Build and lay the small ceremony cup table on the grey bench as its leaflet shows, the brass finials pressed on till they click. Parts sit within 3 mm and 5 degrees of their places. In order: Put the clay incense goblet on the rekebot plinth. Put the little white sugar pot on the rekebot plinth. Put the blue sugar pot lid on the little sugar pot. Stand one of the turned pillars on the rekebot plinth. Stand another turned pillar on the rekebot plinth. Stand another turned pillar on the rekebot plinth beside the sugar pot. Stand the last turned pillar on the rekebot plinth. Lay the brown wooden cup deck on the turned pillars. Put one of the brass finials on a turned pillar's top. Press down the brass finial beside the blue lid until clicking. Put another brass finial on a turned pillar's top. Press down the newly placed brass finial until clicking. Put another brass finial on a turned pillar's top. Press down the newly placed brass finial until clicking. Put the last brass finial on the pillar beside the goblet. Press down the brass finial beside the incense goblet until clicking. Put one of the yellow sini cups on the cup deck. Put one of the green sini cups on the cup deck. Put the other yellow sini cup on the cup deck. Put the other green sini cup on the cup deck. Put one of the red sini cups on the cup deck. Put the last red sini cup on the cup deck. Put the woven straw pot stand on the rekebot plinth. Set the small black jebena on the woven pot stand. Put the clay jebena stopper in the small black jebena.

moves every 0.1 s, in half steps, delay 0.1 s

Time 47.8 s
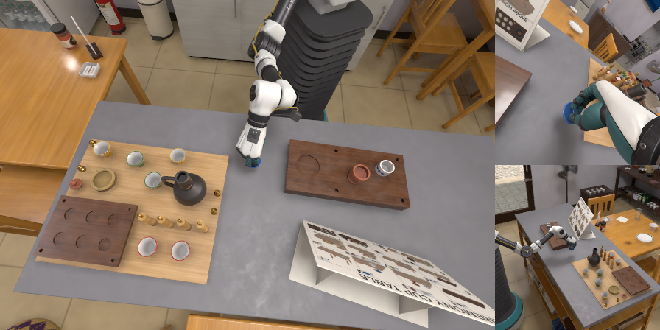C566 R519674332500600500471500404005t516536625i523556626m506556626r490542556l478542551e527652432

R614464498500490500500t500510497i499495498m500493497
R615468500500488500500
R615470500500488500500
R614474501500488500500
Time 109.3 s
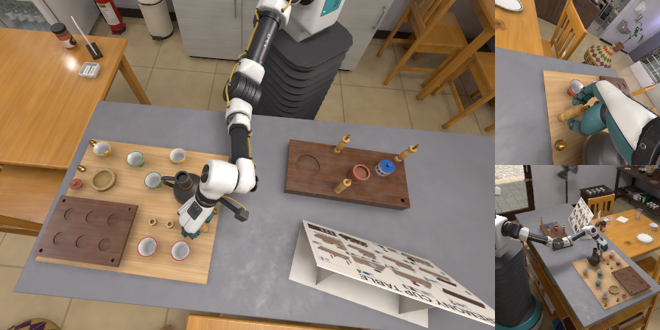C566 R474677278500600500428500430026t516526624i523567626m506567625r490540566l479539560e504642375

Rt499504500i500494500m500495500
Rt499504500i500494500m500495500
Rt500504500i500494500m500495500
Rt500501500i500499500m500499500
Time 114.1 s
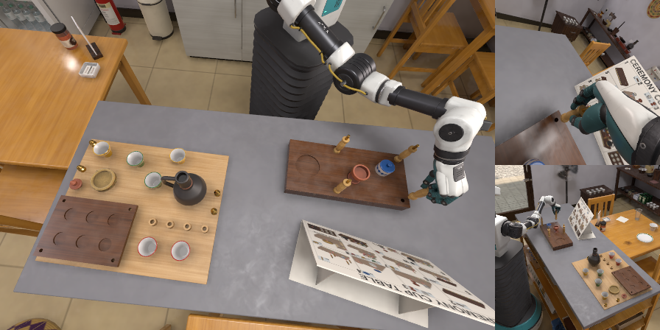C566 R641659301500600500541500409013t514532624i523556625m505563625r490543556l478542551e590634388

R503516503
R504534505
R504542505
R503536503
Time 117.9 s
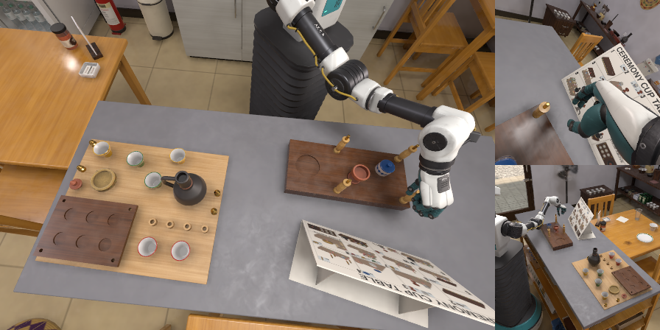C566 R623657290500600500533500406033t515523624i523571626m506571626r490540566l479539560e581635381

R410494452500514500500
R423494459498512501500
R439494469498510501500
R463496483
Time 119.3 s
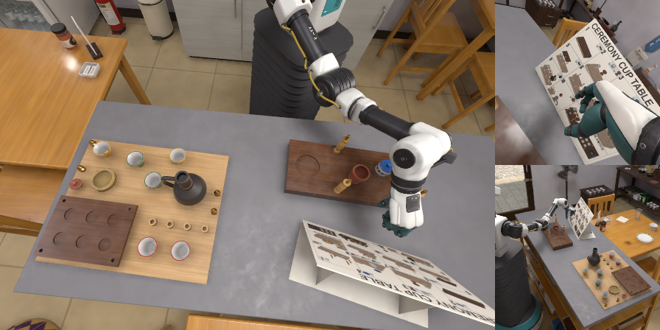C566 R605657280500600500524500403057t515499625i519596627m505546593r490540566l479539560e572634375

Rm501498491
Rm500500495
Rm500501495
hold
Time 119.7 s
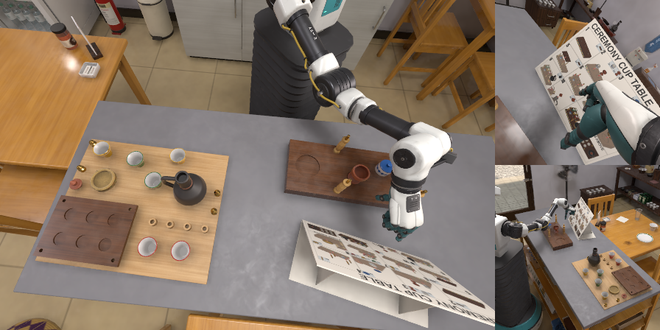C566 R605657280500600500524500403070t515488623i515603625m506543577r490540566l479539560e572634375

B499499500
B497497501
B494494502
B490491502
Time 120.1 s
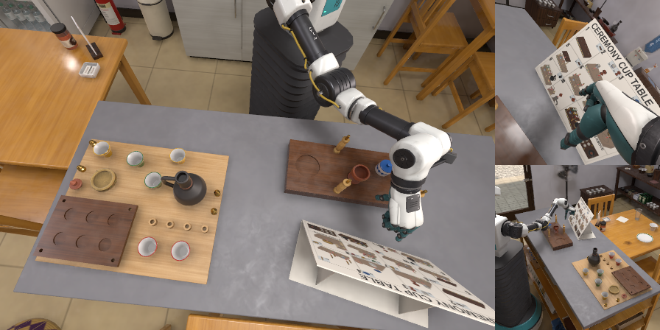C566 R604657281500600500524500403071t515488623i515603624m506544574r490540566l479539560e571634375

B487487503
B484483504
B480480505
B477478506
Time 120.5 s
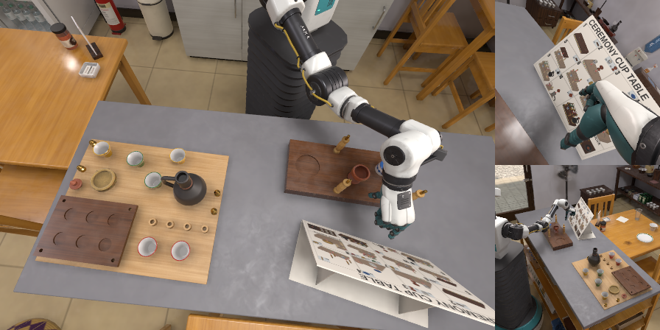C566 R598657283500600500525500403071t515488623i515603624m506544574r490540566l479539560e563635377

B475475506
B472472507
B470470507
B468468508
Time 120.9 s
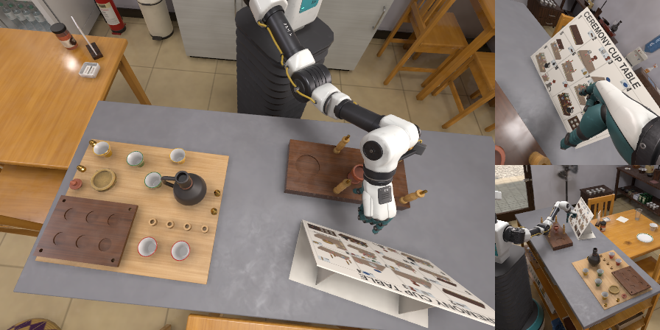C566 R587657286500600500527500404071t515488623i515603624m506544574r490540566l479539560e549635380

B466466509
B464464509
B463463509
B462462509
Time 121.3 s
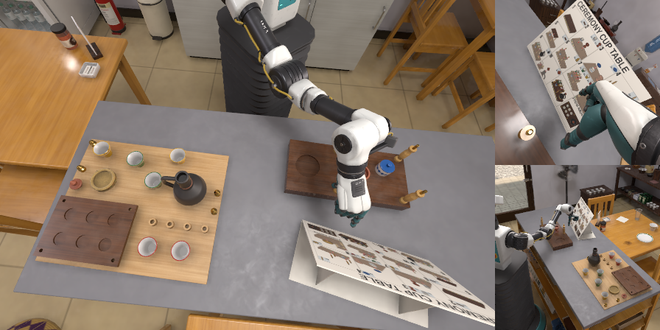C566 R571657290500600500530500404071t515488623i515603624m506544574r490540566l479539560e531634384

B461461510
B460459510
B460460510
B460460510
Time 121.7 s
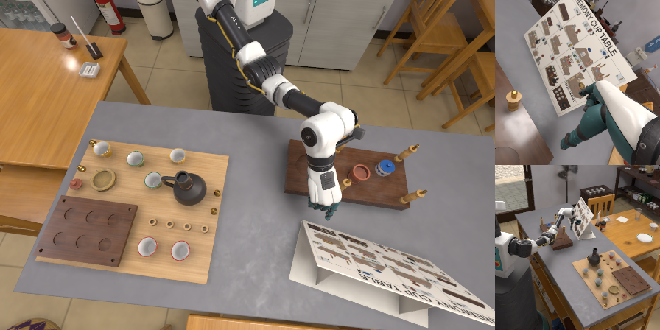C566 R551657295500600500533500405071t515488623i515603624m506544574r490540566l479539560e510634387

B461460510
B461461510
B462463509
B463463509
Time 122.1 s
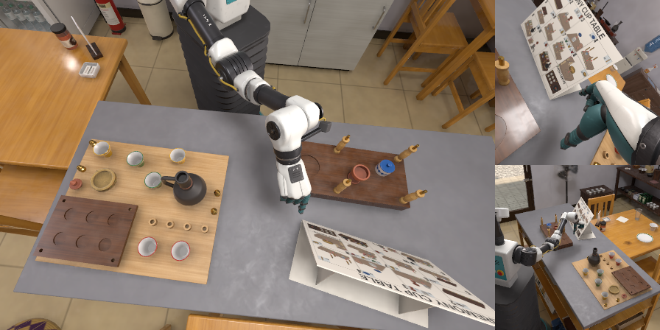C566 R535657299500600500535500406071t515488623i515603624m506544574r490540566l479539560e490634390

B465464509
B467467508
B469469507
B471471507
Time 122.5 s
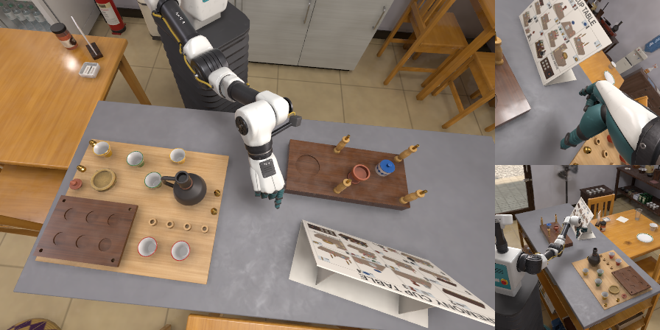C566 R519657302500600500537500407071t515488623i515603624m506544574r490540566l479539560e472634391

B474474507
B476477506
B479479505
B482482505
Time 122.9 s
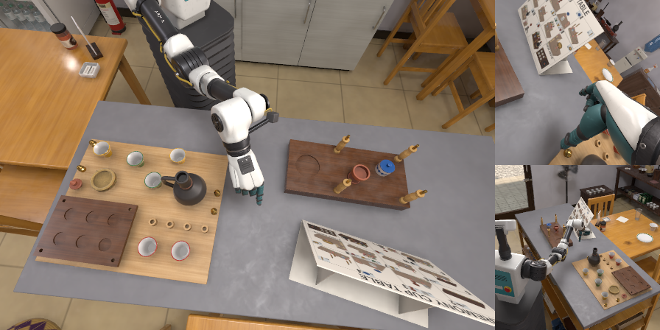C566 R508657304500600500539500408071t515488623i515603624m506544574r490540566l479539560e460634393

B486485504
B489489503
B492492502
B495495501
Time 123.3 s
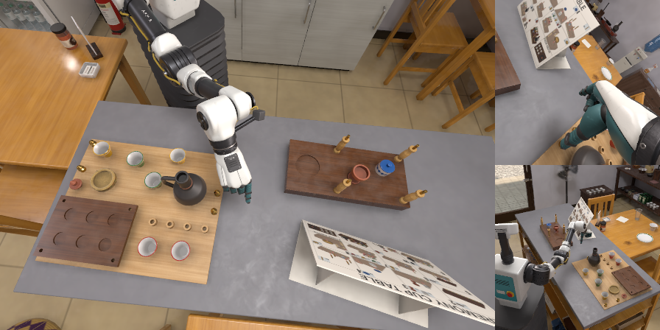C566 R501657305500600500540500408071t515488623i515603624m506544574r490540566l479539560e454634393

hold
hold
hold
hold
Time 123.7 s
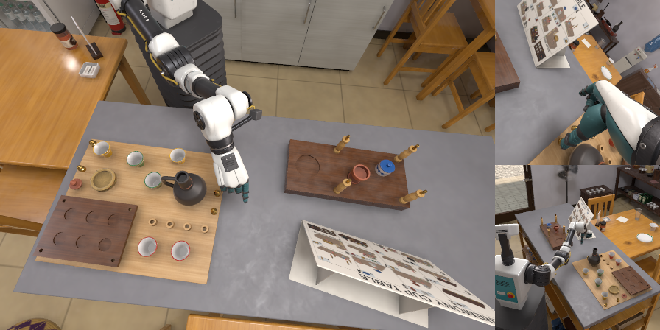C566 R501657305500600500540500408071t515488623i515603624m506544574r490540566l479539560e453634393

hold
hold
hold
hold
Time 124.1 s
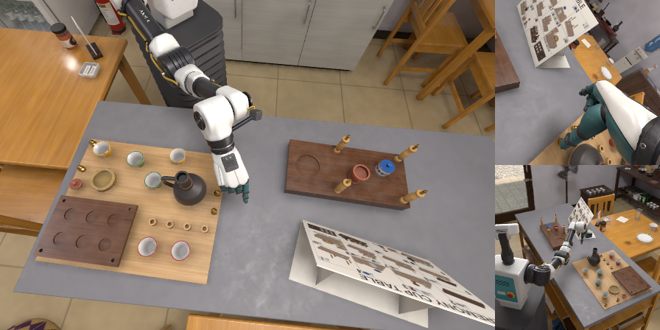C566 R500657305500600500540500408071t515488623i515603624m506544574r490540566l479539560e453634393

R497494503t500502501i500499501
R480490498500502500500t500516501i500488501
R457486494500506500500t500515501
R427482487500510500500i500488495
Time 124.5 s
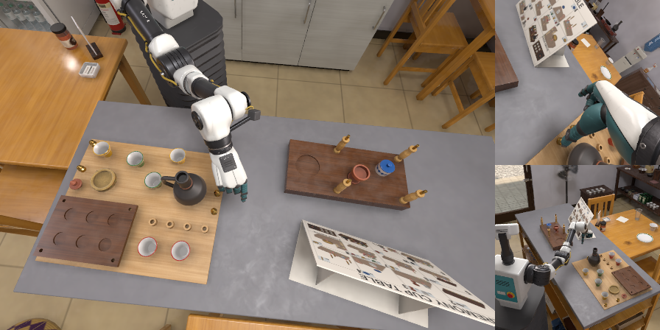C566 R497656304500600500539500408055t514498624i515593626m506544574r490540566l479539560e451636392

R408478482500512500500i500489487
R394474477500514500500i500490484
R392472477500514500500t500500497i500497492
R392474477500514500500t501505494i500498496
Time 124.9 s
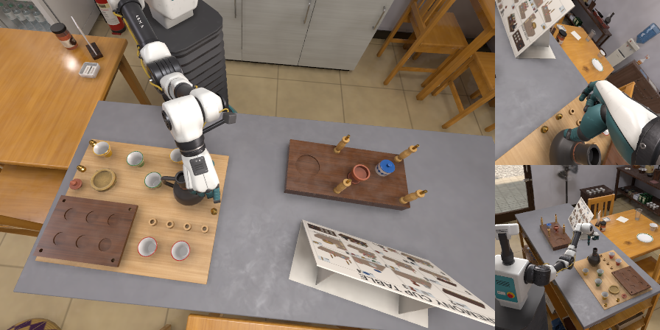C566 R478652299500600500530500405043t515504624i515580611m506544574r490540566l479539560e440640387

R390480478500514500500t501510486
R390486478500514500500t501510492i500497499
R390490478500514500500t500508501i501492497m500500498r500500498l500500498
R390496475500514500500t499498502i500501500m501500500r500500501l501500500
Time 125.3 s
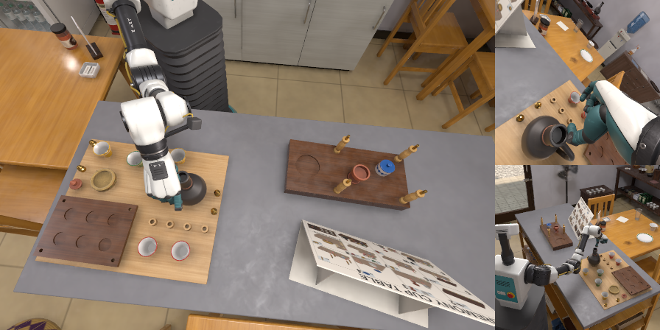C566 R456650294500600499521499402030t516515615i516576609m506544574r490540565l479539559e426642383

R389504477501514502500t499499493m500500501r500500501
R392512477501514502500i499505501l500500501
R393520479500514500500
R394528477500514500500t500500498
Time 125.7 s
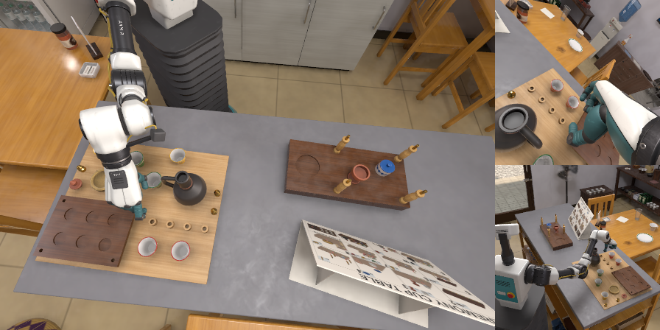C566 R435653289500600500512500401033t515514609i515580609m506544574r490540566l479539560e411643380

R396532479500514500500
R397538478500514500500
R398544479498514501500
R402550481498514501500
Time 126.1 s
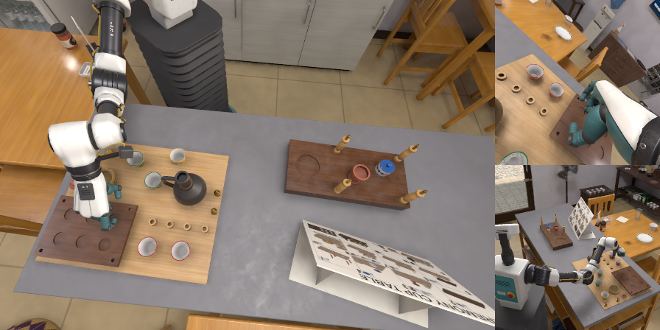C566 R412662284500600500501500400032t515514608i515580609m506544574r490540566l478539560e396644380

R402552481500514500500
R404552480500512500500
R404552480497512500500
R408552482497512500500
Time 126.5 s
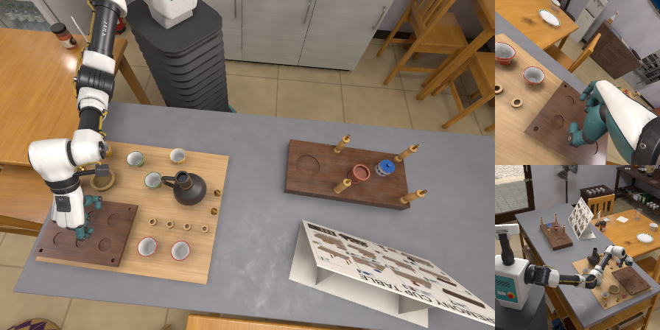C566 R396671279500600500494500400032t515514608i515580609m506544574r490540566l478539560e387643382

R413548485498512501500
R438542491500508500500
R466536496
R490520500498502501500
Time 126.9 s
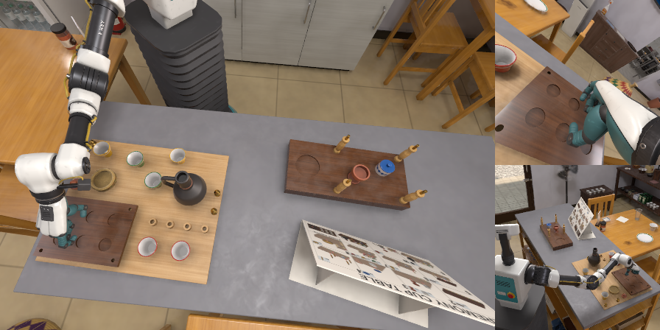C566 R383681277501600500488500401032t515514608i515580609m506544574r490540566l478539560e385641381

hold
R501496504
hold
hold
hold
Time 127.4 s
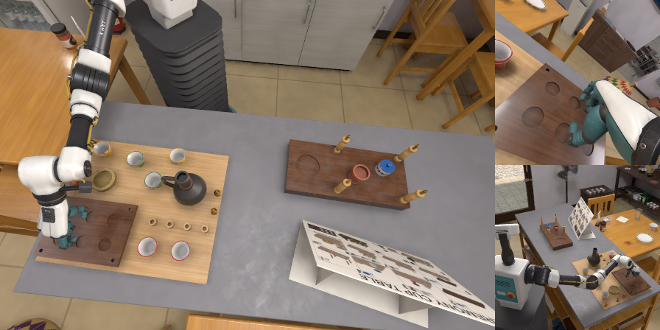C566 R382682276500600500488500401032t515514608i515580609m506544574r490540566l478539560e385642381

hold
hold
R499494506
hold
R499494506
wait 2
R501512504
R501528504
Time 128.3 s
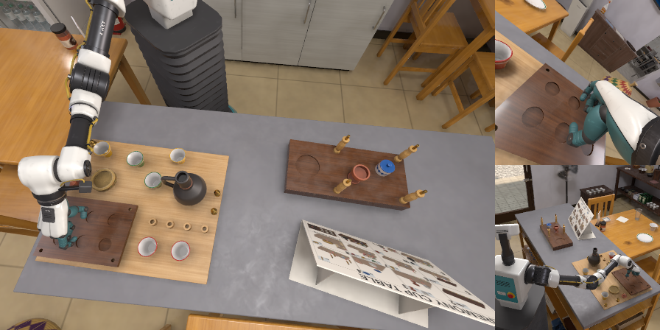C566 R382682276500600500488500401032t515514608i515580609m506544574r490540566l478539560e385642382

R501540504
R498540504
R499534506
R501524504
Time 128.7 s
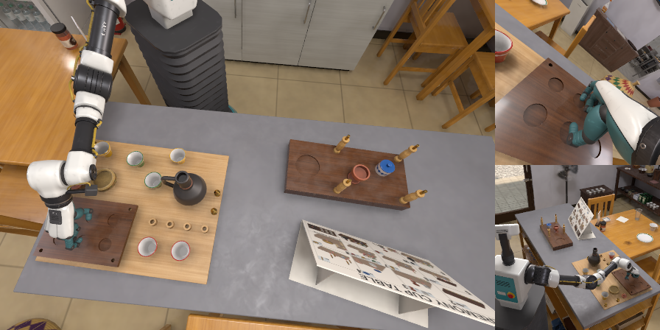C566 R382690276500600500488500401032t515514608i515580609m506544574r490540566l478539560e387643382

R499512506
hold
hold
hold
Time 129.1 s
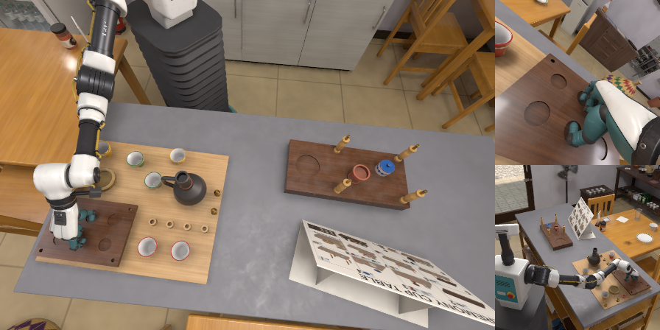C566 R382693276500600499488499401032t515515608i515580609m506544574r490540566l478539560e388644382

Rt501505498i501495498
hold
Ri501495499
Rt501504500i501495501
hold
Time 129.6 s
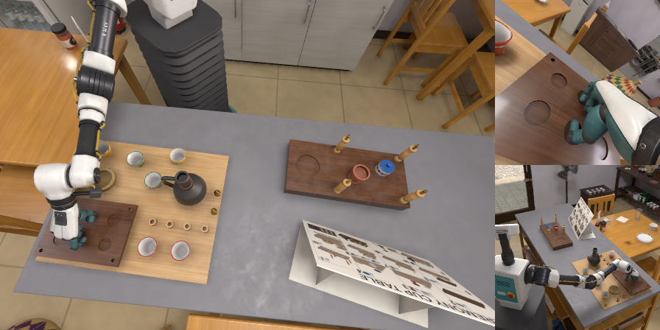C566 R382693276500600500488500401025t516519606i516575607m506544574r490540566l478539560e388644382

Rt500503500i500495500
Rt499498500i500495500
Ri500495500
R501496504t500501499i500498499
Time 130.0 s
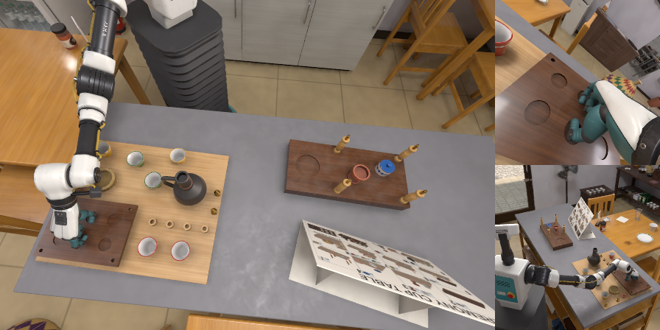C566 R382693276500600500488500401022t516520607i517569608m506544574r490540566l478539560e388644382

Rt501503499i501497499m500500498r500500498l500500498
Rt501505499i501497499m500500497r500500497
Ri501496499l501500498
Rm500500498l501500498
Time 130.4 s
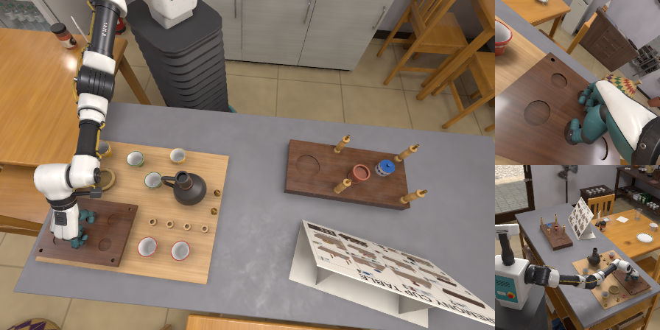C566 R382693276500600500488500401020t516521606i517569607m506544572r490540564l478539558e388644382

Rt500504499i500494498m500500498r500501498
hold
R501496504t500505498i501492497m500500498l500501499
R501492504
R501488504t501506498i502491497r500500499l500501499
R501482504
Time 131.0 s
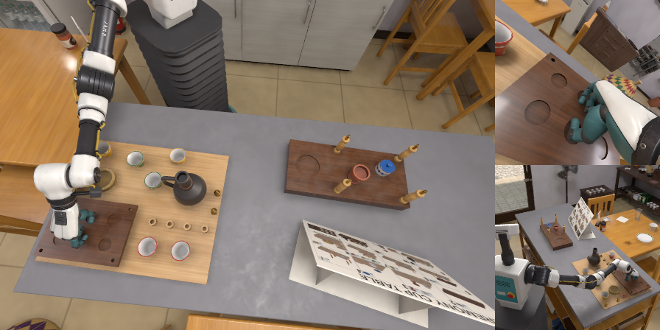C566 R382693276500600500488500401020t516522607i517569608m506544569r490541562l479540556e388644382

R499476506t501509497i502489496m500500499r500500498l500500499
R499468506
R499466506t500511496i501488495m500500498l500500499
R499474506
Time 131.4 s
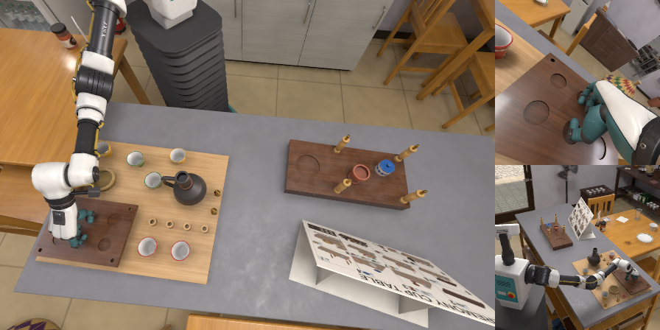C566 R382689276500600500488500401020t517522608i518568608m506544568r490541560l478540555e386643382

R501482504t500513495i502487494r500501499l500500499
hold
Rt500514494i503485493m500500499r500501499l500500499
hold
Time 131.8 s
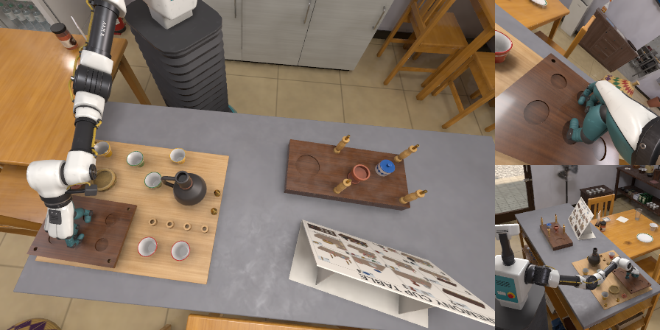C566 R383688276500600500488500401020t517522608i518568608m506544567r490542559l478540554e386643382

R506484508t500515493i502484492m500501498r500500499l501501499
R518468513500502500500
R533446519500504500500t501517493i503483492r499500498l500501499
R549428525500506500500
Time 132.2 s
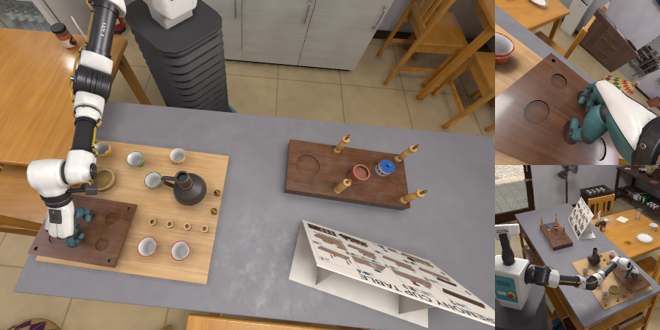C566 R385685277500600500487500401020t517522608i517568609m506545565r490542558l479541553e385644383

R558414528500506500500t501518492i504482491m500500499r500501499l500500499
R564408528500508500500
R567406528500508500500
R571408530502508499500
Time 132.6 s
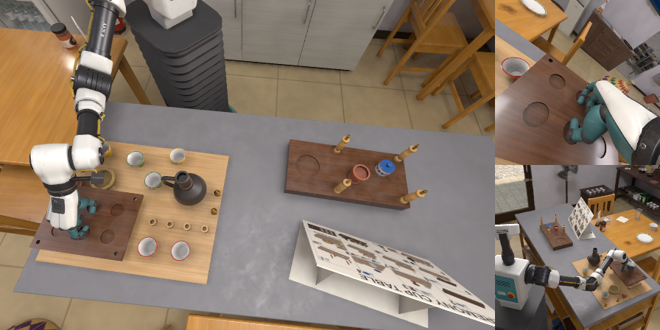C566 R396670282500600500482500402020t517522608i520568609m506545564r490543557l478542552e387644382

R575412532502508499500
R578418533500508500500
R583426536500508500500
R590434538500510500500i501481489m500500499r499500499l500500499
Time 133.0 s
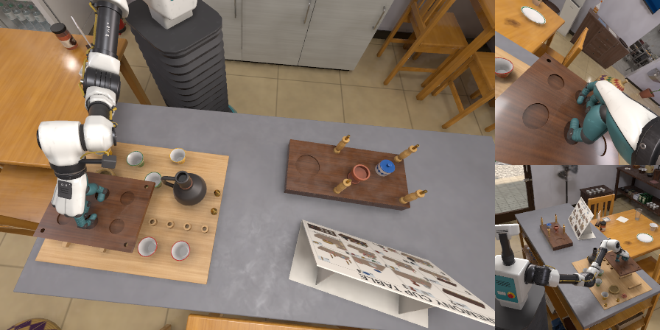C566 R410655287500600500477500403020t517522608i520568609m506545564r490543557l478541552e399644380

R594442540502510499500
R597452540502510499500
R599462541500510500500
R602472544500510500500
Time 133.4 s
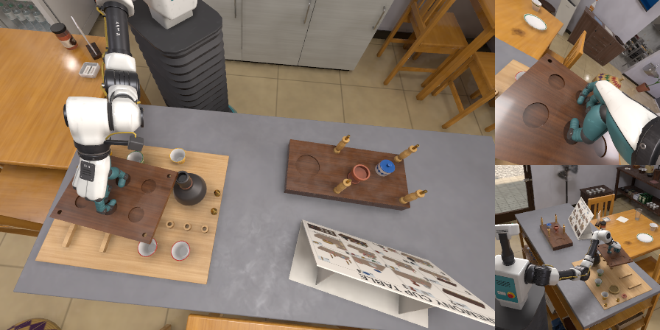C566 R431645295500600500469500405020t517522608i519568609m506545563r489543556l478541551e417643381

R602480544500510500500
R597488540500510500500
R583496536501510502500
R564498528
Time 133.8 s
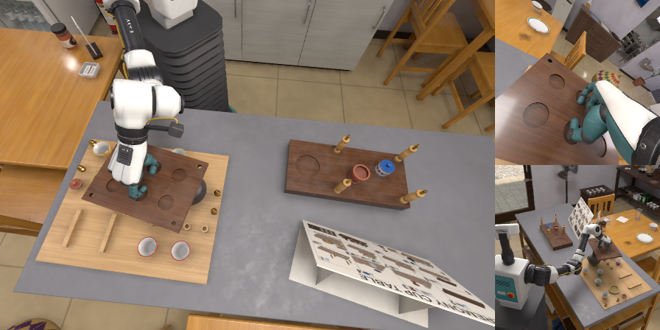C566 R447643302500600500464500407020t517522608i519568609m506545563r489543556l478541551e433642385

R539496517500504500500
R516496510
hold
hold
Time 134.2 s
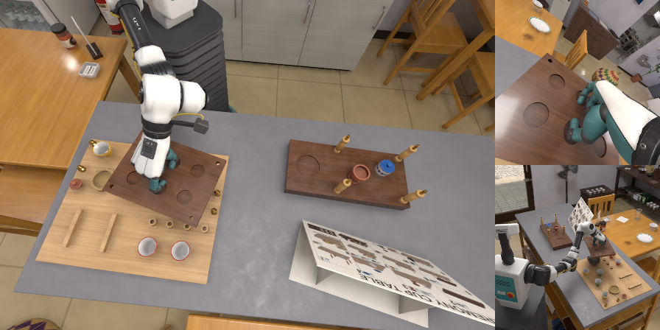C566 R455644304500600500461500408020t517522608i519568609m506545563r489543556l478541551e437642387

hold
hold
Rt502518492 B504503504
B510507509
